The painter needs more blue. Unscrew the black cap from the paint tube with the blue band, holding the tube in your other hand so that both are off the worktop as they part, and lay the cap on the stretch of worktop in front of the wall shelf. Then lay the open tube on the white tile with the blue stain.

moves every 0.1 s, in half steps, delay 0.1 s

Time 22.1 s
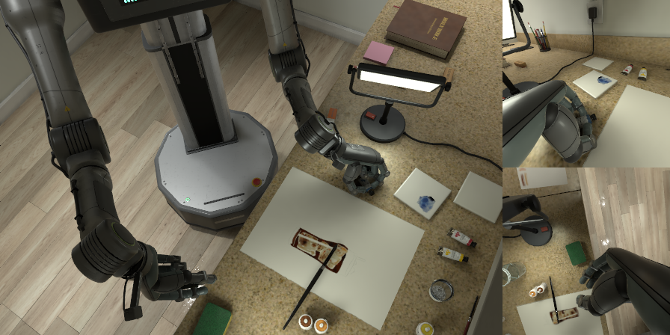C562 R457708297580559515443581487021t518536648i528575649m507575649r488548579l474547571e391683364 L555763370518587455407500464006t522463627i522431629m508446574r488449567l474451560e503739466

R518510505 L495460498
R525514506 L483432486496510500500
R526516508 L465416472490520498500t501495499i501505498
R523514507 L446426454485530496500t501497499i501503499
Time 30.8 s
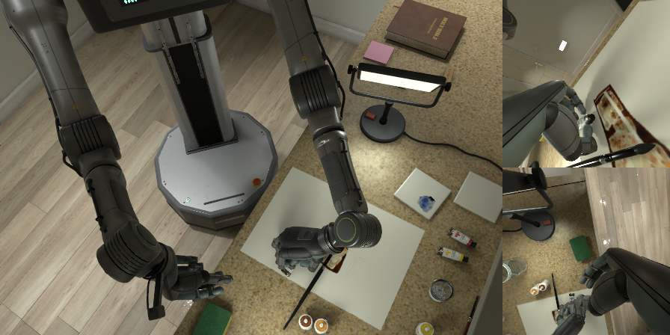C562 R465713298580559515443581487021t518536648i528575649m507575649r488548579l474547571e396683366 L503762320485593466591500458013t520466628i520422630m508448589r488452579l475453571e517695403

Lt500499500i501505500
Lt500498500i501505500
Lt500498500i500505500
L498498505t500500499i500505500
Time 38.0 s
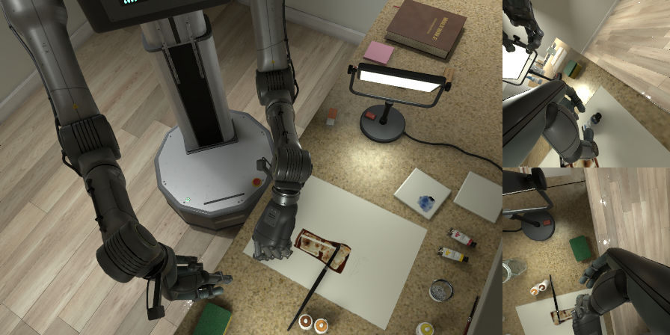C562 R464713298580559515443581487021t518536648i528575649m507575649r488548579l474547571e396683366 L494757330520597485562500579022t520472628i520417630m508448588r489452578l474454571e495729437

L509488496527502536500
L509490496528502538500
L506492495530502537500
L508492494530502537500
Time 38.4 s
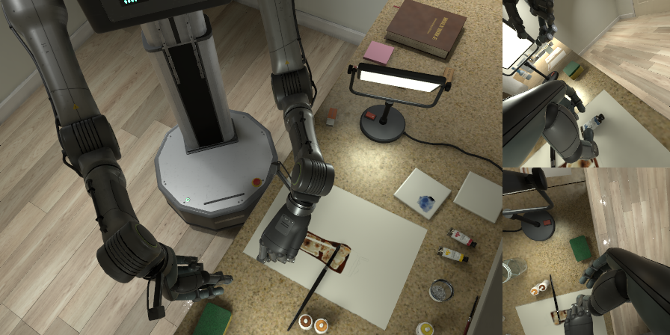C562 R465713298580559515443581487021t518536648i528575649m507575649r488548579l474547571e396683366 L494756330501600500563499578022t520472628i520417630m508448588r489452579l474454571e506723429

L506494495527500536500
L506494495526500534500
L505494498523500531500
L505494498521500528500
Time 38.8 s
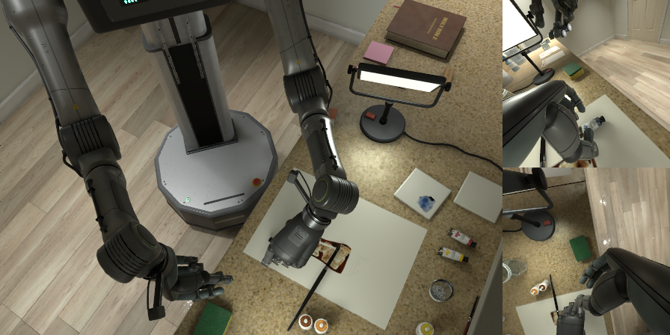C562 R465714297580559515443581487021t518536648i528575649m507575649r488548579l474547571e396683366 L495756329481597516564499577022t520472628i520417630m508448588r489452579l474454571e515715421

L504496498517500523500
L504496498515500519500
L502498499512500517500
L502496499508500514500
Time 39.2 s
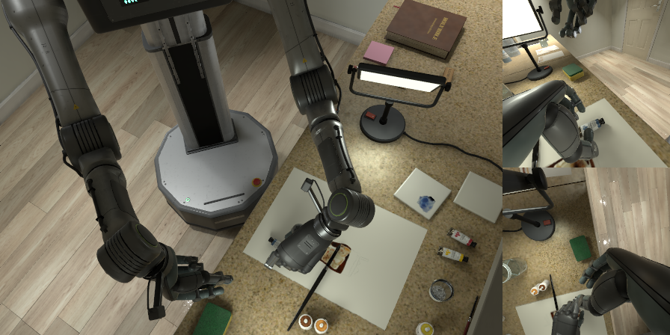C562 R465713298580559515443581487021t518536648i528575649m507575649r488548579l474547571e396683366 L495755329469592526564500577022t520472628i520417630m508448588r489452579l474454571e518708416

L501498502506500508500
L499496503
hold
hold
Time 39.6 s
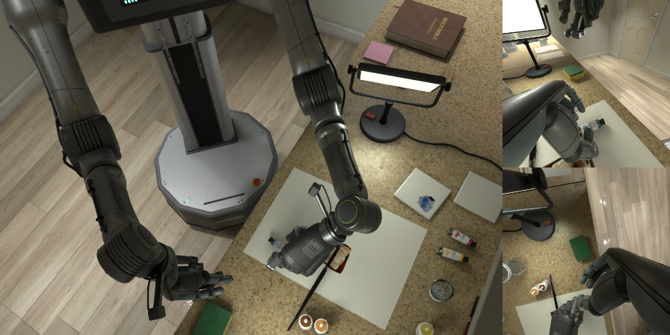C562 R465713298580559515443581487021t518536648i528575649m507575649r488548579l474547571e396683366 L495755329463587531564500577022t520472628i520417630m508448588r489452579l474454571e520705413

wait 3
L497498503
hold
hold
L495500504
L494502505
L492506506
L493508508
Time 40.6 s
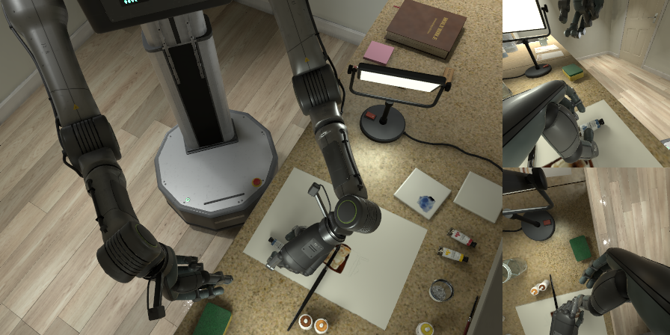C562 R465713298580559515443581487021t518536648i528575649m507575649r488548579l474547571e396683366 L495755329463587531564500577022t520472628i520417630m508448588r489452579l474454571e519705413

L491508509
L491508509
L491508509
L491510509
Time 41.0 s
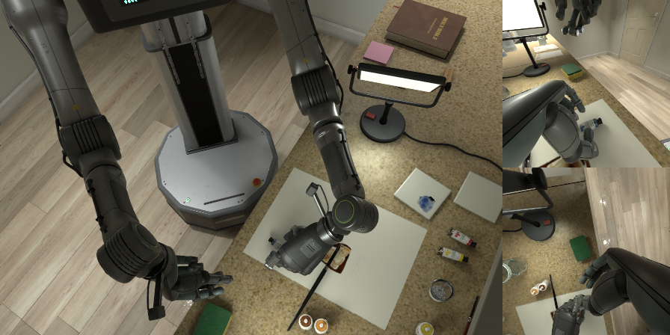C562 R465713298580559515443581487021t518536648i528575649m507575649r488548579l474547571e396683366 L494757330463587531564500577022t520472628i520417630m508448588r489452579l474454571e519707414

L491510509
L491510509
L491508509
L493508508
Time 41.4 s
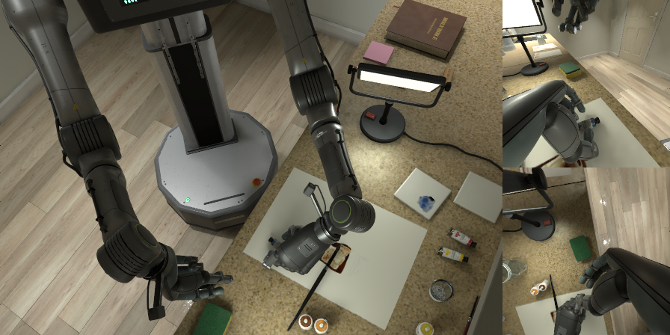C562 R465713298580559515443581487021t518536648i528575649m507575649r488548579l474547571e396683366 L493759331463587531564500577022t520472628i520417630m508448588r489452579l474454571e518708415

L493508508
L493510508
L494510507
L495510504
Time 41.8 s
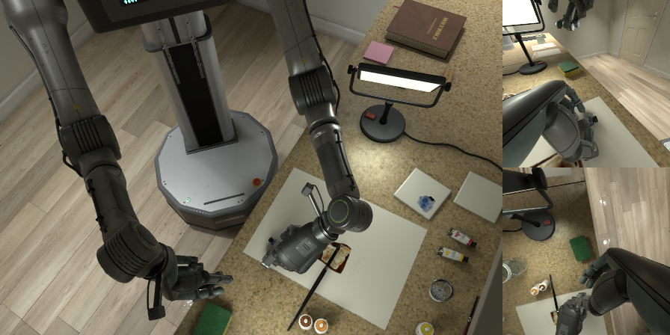C562 R465713298580559515443581487021t518536648i528575649m507575649r488548579l474547571e396683366 L492761332463587531564500577022t520472628i520417630m508448588r489452579l474454571e517709416

L495510504
L497512503
L497512503
L497496503
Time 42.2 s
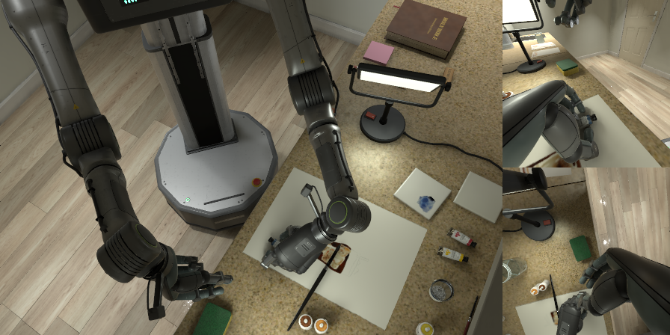C562 R465713298580559515443581487021t518536648i528575649m507575649r488548579l474547571e396683366 L491763332463587531564500577022t520472628i520417629m508448588r489452579l474454571e517709416

L497496503
Lt499499500
hold
hold
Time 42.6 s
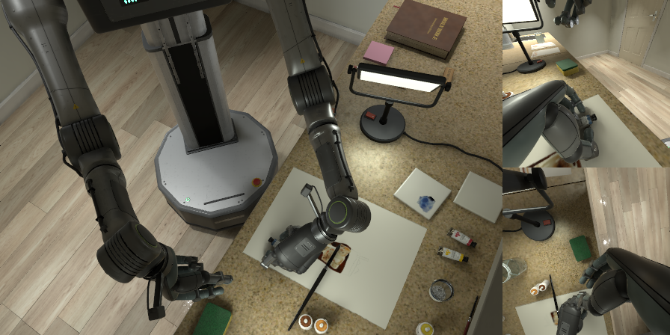C562 R465714297580559515443581487021t518536648i528575649m507575649r488548579l474547571e396683366 L491763332463587531564500577022t520472628i520417629m508448588r489452579l474454571e517709416

hold
Lt500497500i500503500
L498500501t501495500i501505500
L498502501
L499506503i500505500
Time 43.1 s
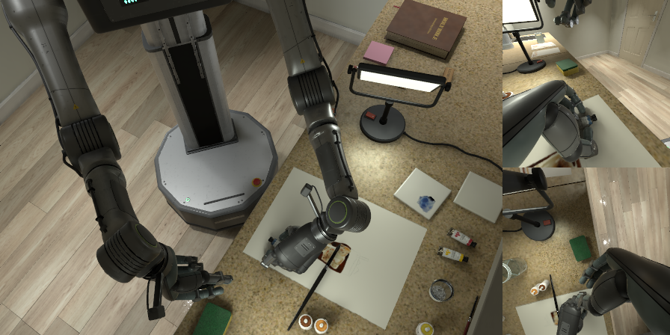C562 R465713298580559515443581487021t518536648i528575649m507575649r488548579l474547571e396683366 L491763332463587531564500577018t520469628i520419630m508448588r489452579l474454571e517709416

L497506503i500505500
L497508503t499503500i500505500
Lt499499499i500503499
Lt500494498i501505498m500500497r500499497l500499497
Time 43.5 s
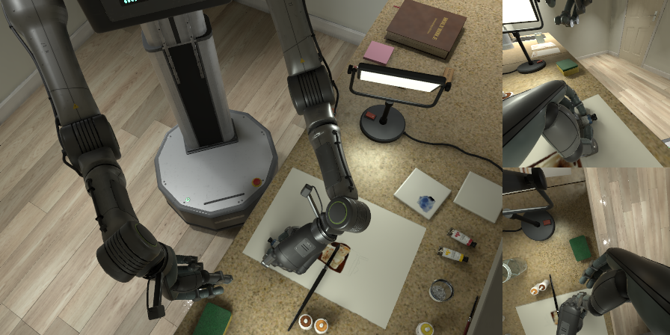C562 R464713298580559515443581487021t518536648i528575649m507575649r488548579l474547571e396683366 L491763332463588531564500577015t521469628i521423629m508448588r489452579l474454571e517709415

L501504506t500490498i501507497m500500496r500500496l501500497
Lt500492498m500500496l501499497
Lt500494499i501506499m500500496r499500497l501499497
L497502503t500495499m500500496r499500497l501499497
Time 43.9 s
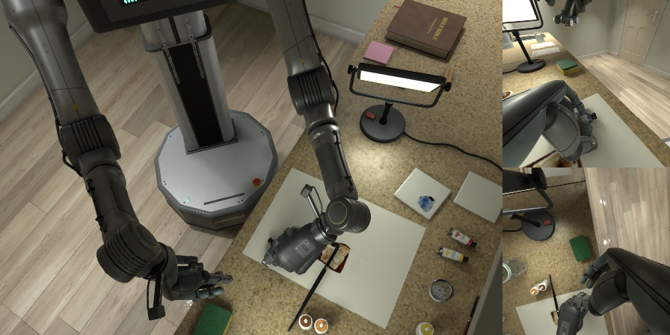C562 R465713298580559515443581487021t518536648i528575649m507575649r488548579l474547571e396683366 L492763332463588531564500577006t522463626i522429627m508448584r489452575l475453568e517709416

Li501505499m500500496r500500497l500500497
L497504503t500494498i501506498m500500496r500499497l500500497
Lt500493498m500500496r500499497
Li501506498r500499497l500499497
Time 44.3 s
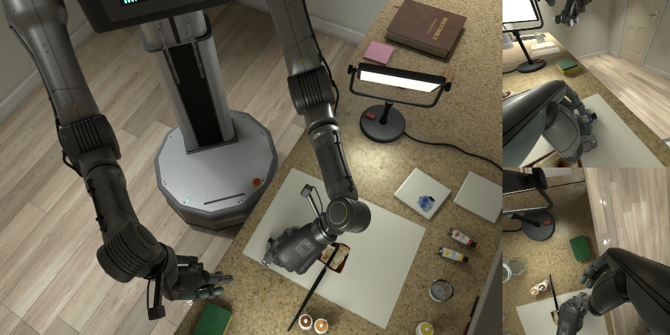C562 R465713298580559515443581487021t518536648i528575649m507575649r488548579l474547571e396683366 L492763332463588531564500577005t522462626i522430628m508448579r488452571l475452564e517709416

Lm500499498r500499497
hold
Lm500499499r499498499l500499499
hold
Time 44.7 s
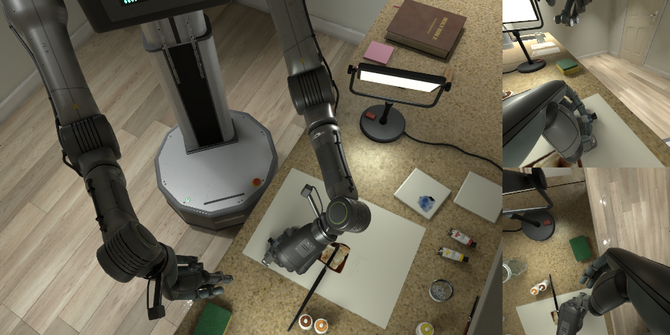C562 R465713298580559515443581487021t518536648i528575649m507575649r488548579l474547571e396683366 L492763332463588531564500577006t522462626i522430628m508447575r488450567l474450561e517709416

hold
L497480503
L496454502
L488424488499494503500
R497496503 L480408472495486504500t500492498i501507498r500499499
L465414448493474508500
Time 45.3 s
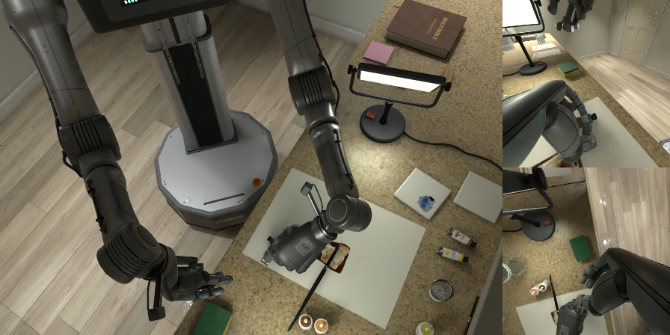C562 R465714297580559515443581487021t518536648i528575649m507575649r488548579l474547571e396683366 L491758331463587531564500577005t521462627i522430628m508447575r488449567l474450561e517709416

L457428429489462509500
L452438419488456512500
R496498502 L454440418485454516500
L458440422484456518500
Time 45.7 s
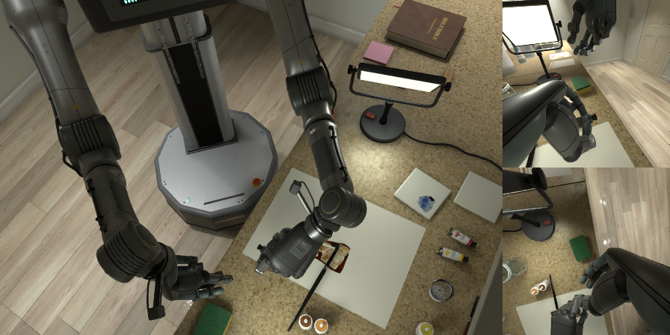C562 R465713298580559515443581487021t518536648i528575649m507575649r488548579l474547571e396683366 L485746321454587519549506587005t521461628i522430629m508447575r488449566l474450560e515709415

L466440430483456521500
L474442442482456523500
L482446451482456523500
L492454464483458525500
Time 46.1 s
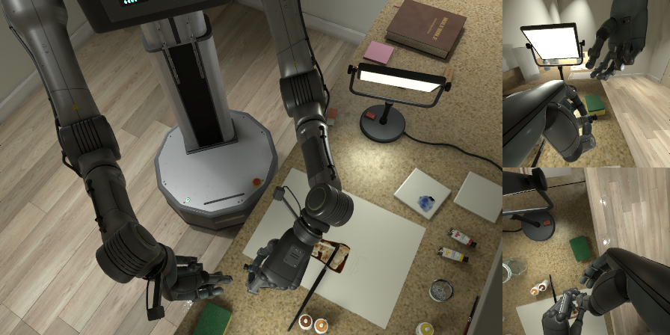C562 R464713297580559515443581487021t518536648i528575649m507575649r488548579l474547571e396683366 L479736308443582500525518595005t521461628i522430629m508447575r488449566l474450560e511711415

L499464474481458526500
L505476487481458526500
L507488497484458527500
L507496501484460527500
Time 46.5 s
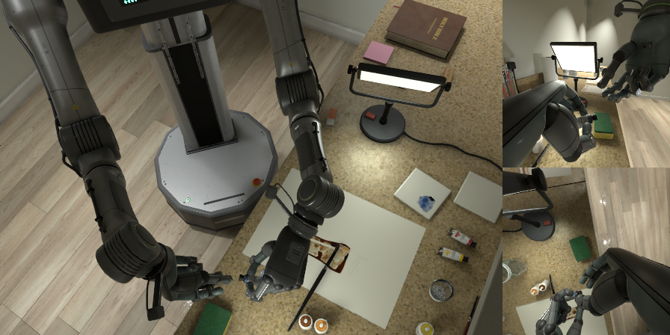C562 R464713297580559515443581487021t518536648i528575649m507575649r488548579l474547571e396683366 L478730301434572478500528596005t521461628i522430629m508447575r488449566l474450560e508716421

L503500501484462527500
L497498499486468526500
L497494497487472524500
L494492496489476520500
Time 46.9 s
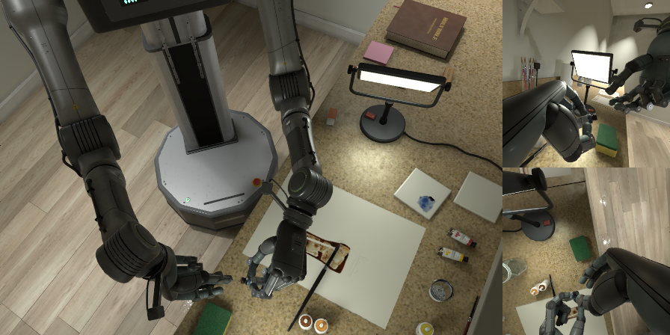C562 R464713298580559515443581487021t518536648i528575649m507575649r488548579l474547571e396683366 L479729300431559459475534591005t521461628i522430629m508447575r488449566l474450560e503723429

L495492498490480518500
L495492498493484514500
L496492500494488511500
L496492500
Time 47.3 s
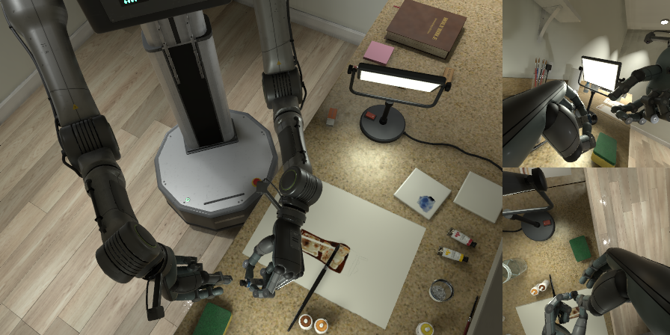C562 R464713297580559515443581487021t518536648i528575649m507575649r488548579l474547571e396683366 L478728299431550448461535585005t521461628i522430629m508447575r488449566l474450560e498726433

hold
hold
hold
hold
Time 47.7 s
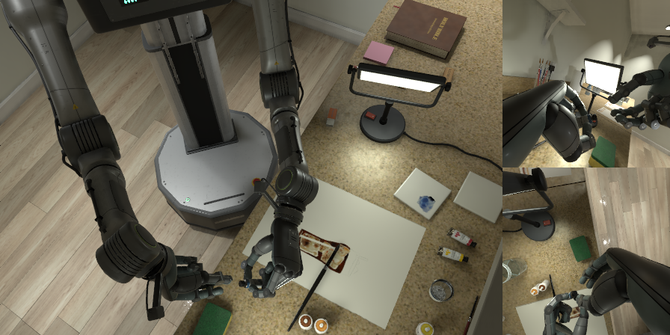C562 R464713298580559515443581487021t518536648i528575649m507575649r488548579l474547571e396683366 L478727298431547445457535583005t521461628i522430629m508447575r488449566l474450560e497727433

hold
R500498504
hold
hold
R500496504 L499498503
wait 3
R511512506501500497500t500502500i500498500m500499500
R526526508500502496500t500503499r500500499
R538534511t500509498i499496499m500497499r500500498l501500499
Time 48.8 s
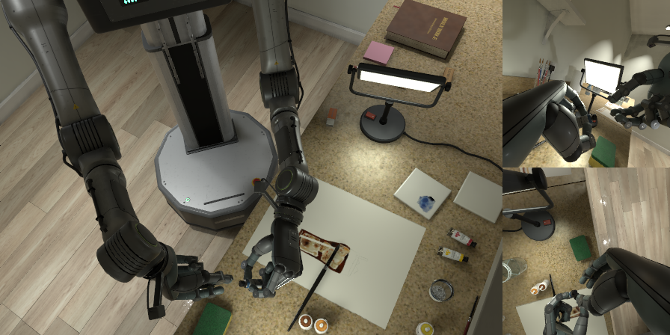C562 R465713298580558515443581487020t518537648i528575649m507575649r488548579l474547571e396683366 L478727298431547445457535583005t521461628i522430629m508447575r488449566l474450560e497727433

R541534512500502496500t499500500i500499500m500499500r500500499l501500500
R536528512t500498501r500500501l500500501
R529522511t500496501r500500501l500500501 Lt502492497i501508497
hold
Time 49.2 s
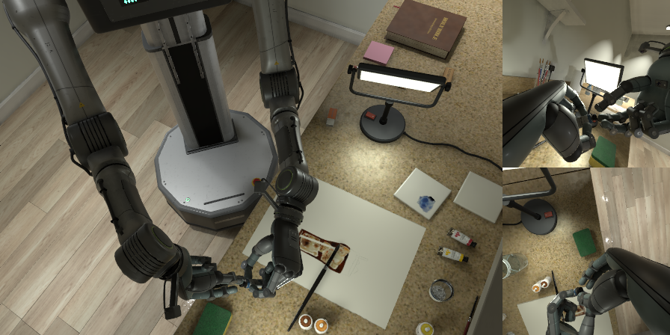C562 R471719299581556514445583488016t518540648i528573649m507573649r488548578l475546571e400684368 L478727298431547445457535583005t521461628i522430629m508447575r488449566l474450560e497727433

hold
hold
hold
Rt500502500i500497500m500499500
R499498503t500506500i500494500m500496500
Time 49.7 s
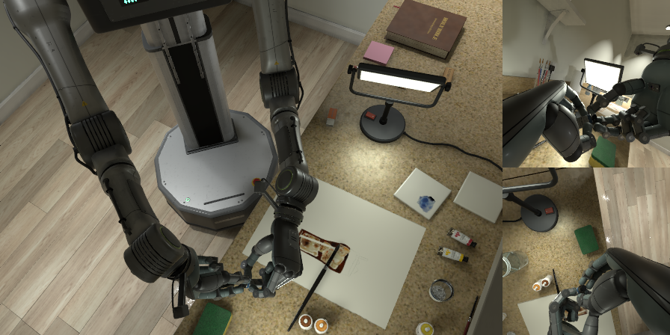C562 R474721299582556514445583488017t518538648i528573649m507574649r488548579l475546571e401684369 L478727298431547445457535583005t521462628i522430630m508447575r488449566l474450560e497727433

R499498503497498499500i500494500m500496500
Rt500505500i500499499m500496500
Rt500505500m500496500
Rt500500499m500496500
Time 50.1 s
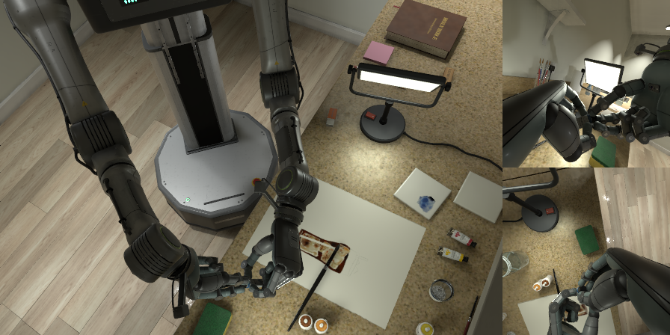C562 R474721299582556514445583487008t518543648i529569650m507569649r488548579l475546571e401684369 L478727298431547445457535583005t521462628i522430630m508447575r488449566l474450560e497727433

Rm500495500
R499498503498498501500t500506498i499497499m500499499r500500499
Rt501513497i499495499m500497498r500500497l500500497
R500496504497498499500t501515496i499494498m500496497r500500496l501500497
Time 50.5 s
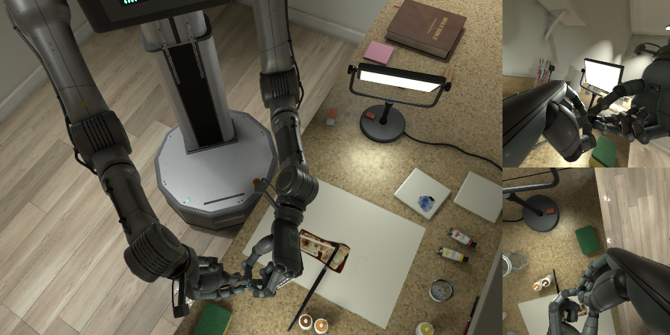C562 R474721299581556514445583486006t518544648i528570649m507566649r488548579l475546571e401684369 L478727298431547445457535583005t521461628i522430630m508447575r488449566l474450560e497727433

Ri499493498m500494497r500500496l501501497
Ri498492497r500500497l501501497
Ri498491497r500500497l501501497
Rt502511496r500500497l500500497
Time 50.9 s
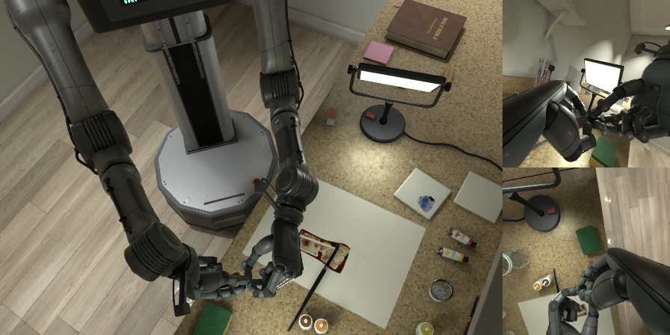C562 R474721300581556515446583485003t517548647i529571649m508567649r488548574l475547567e401685369 L478727298431547445457535583005t521461628i522430630m508447575r488449566l474450560e497727433

Rt502512496r500501497l500500497
Rm499494497r500501497
R497498503486492498500t503513496i498490497r500501497l500501497
R497498503462474493500
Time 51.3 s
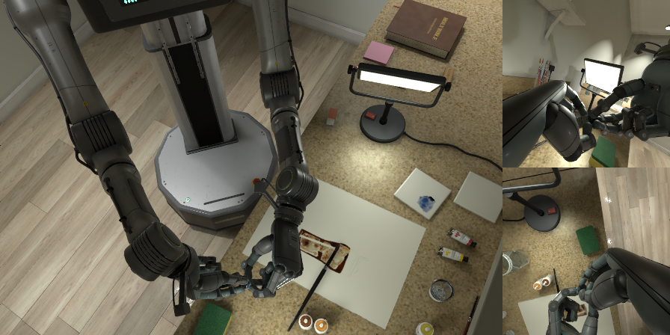C562 R474721300581556515446583485003t517548647i529570649m507566648r489548570l475548563e401685369 L478727298431547445457535583005t521461628i522430630m508447575r488449566l474450560e497727433

R495500504440458488500t502510497m501500500r499501498
R495500504420446484500i497489496l500501499
R494500505410438481500t502512496i497488496m500500501r499502499
R494500507403434480500t503514494i497487495
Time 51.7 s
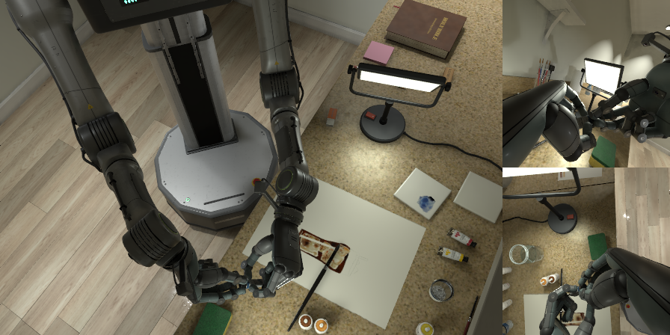C562 R474721300581556515455577454000t518549647i529571650m507562646r488549567l474549561e399695376 L478727298431547445457535583004t522461628i522431630m508447575r488449566l474450560e497727433

R495500504401434481500t503515494i497486495r500502499
R495500504406438481500t502515494i497485494
R495500502410442481500t501514495i497484494
R494500501419446482500
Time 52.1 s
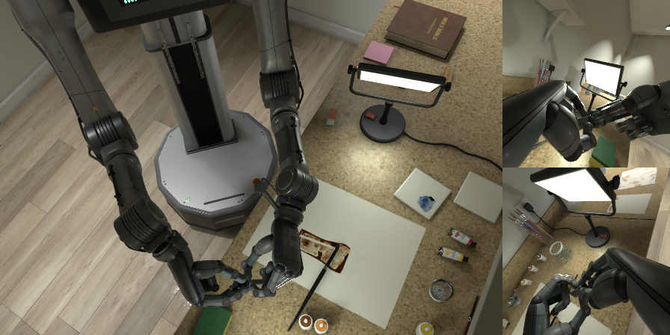C562 R473722300581557516488543410000t519551647i528571650m507560646r488551567l474549560e393710387 L478727298431547445457535583005t522461628i522431629m508447575r488449566l474450560e497727433

R494500501426452483500
R496500502432456485500
R496500502436458485500t503515494i498490497m500498499
R496498502441460485500
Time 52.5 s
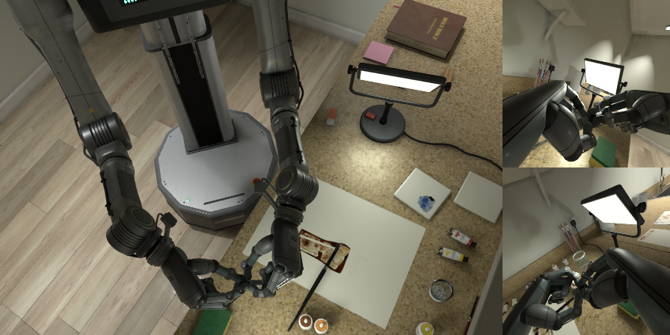C562 R473722300581557516518501402000t517551647i529569649m507561646r488551566l474549560e386716391 L478727298431547445457535583004t522461628i522431629m508447575r488449566l474450560e497727433

R497498499443462486500
R497498497444464488500
R497498499446464487500
R497498499447464489500
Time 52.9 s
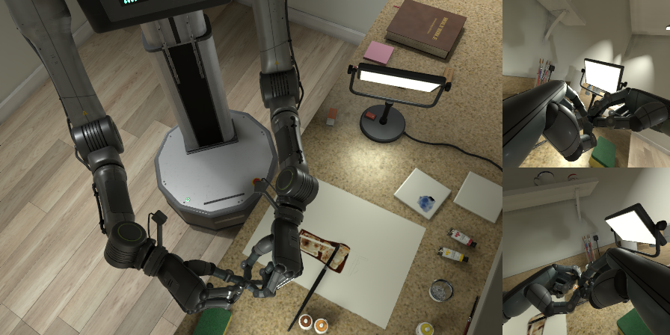C562 R473722300581557515538469413000t517552646i529570650m506560646r488551566l474549560e382716389 L478727298431547445457535583004t523461628i522430630m508447575r488449566l474450560e497727433

R497498499447464489500
R500496500447464489500
R500496500447464489500
R500494500449464488500 Lt499493496
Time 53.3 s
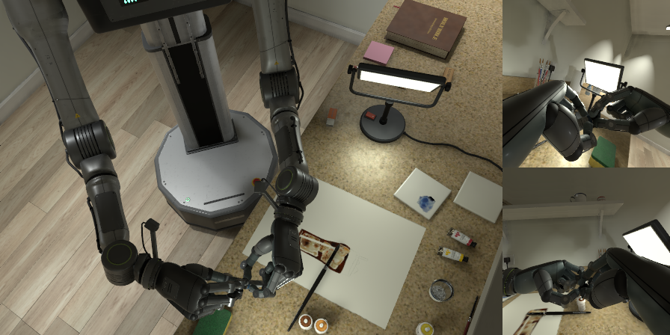C562 R472723300581557515550446432000t517552646i529570650m506559646r488551566l474549560e380711383 L478727298431547445457535583004t523461628i522430630m508447575r488449566l474450560e497727433

R500494500449464490500
R498494501456470491500
hold
R500494504486490498500
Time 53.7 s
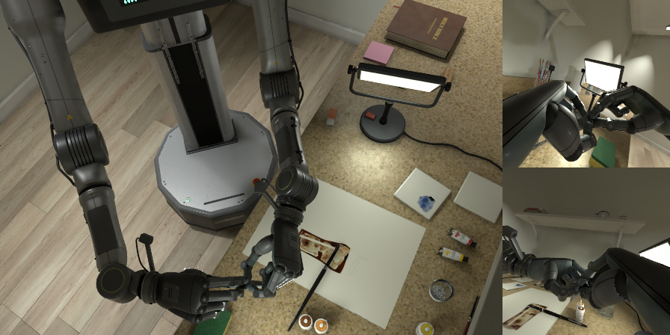C562 R472723299581556515557428461000t517552646i529570650m506559645r488551566l474549560e381701373 L478727298431547445457535583004t522461628i522430630m508447575r488449566l474450560e497727433

hold
hold
R501494506500498500500
hold
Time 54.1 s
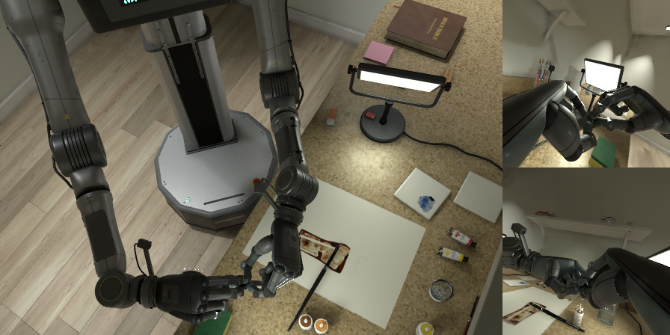C562 R472723298581556514558424471000t517552646i529570650m506558645r488551566l474549560e382697371 L478727298431547445457535583004t522461628i522430630m508447575r488449566l474450560e497727433

hold
hold
hold
Rt502508497i497492497m501503501r500499502l501499502
Rt501497500i498498499m501509503r500496504l501499503
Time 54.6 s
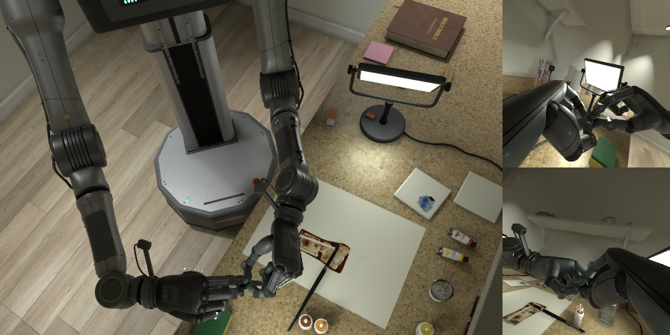C562 R472723298582556515558424471000t517552646i529570650m506558645r488551566l474549560e383697371 L478727298431547445457535583004t522461628i522430630m508447575r488449566l474450560e497727433

R501494506503500501500t501488502i499502500m501514504r500497510l501498508
R499496507504502500500t501487502i499502500m501515505r500499506l500498505
R500496509508504503500t500489501i499501499m501516505r500500503l500499503
R500500509520514504500t500496500m500506501r500500503l500500502
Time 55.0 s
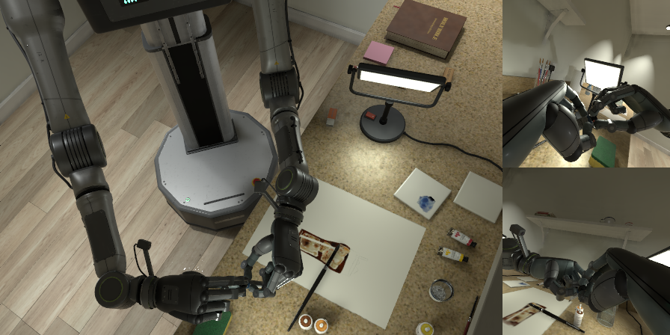C562 R472722298582556515558424470011t518542648i528572650m507570648r488548575l475547567e383697371 L478727298431547445457535583004t521461628i522431629m508447575r488449566l474450560e497727433

R499498507534524507500m499500500
R499496507545532508500m500498499l500500502
R497494508551536510500r500500501l501500502
R497494508552538509500m500499500r500500501
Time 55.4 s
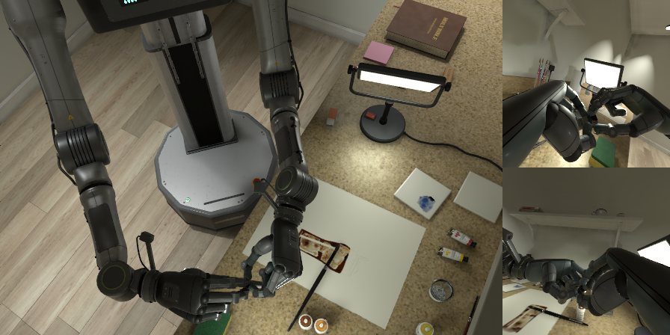C562 R473723299581557515556432453018t518538648i528573649m507574649r488548578l474547569e381705377 L478727298431547445457535583004t521461628i522431629m508447575r488449566l474450560e497727433

R498494505554538508500
R500494504554538508500
R499494503552538509500
R500494504552538509500
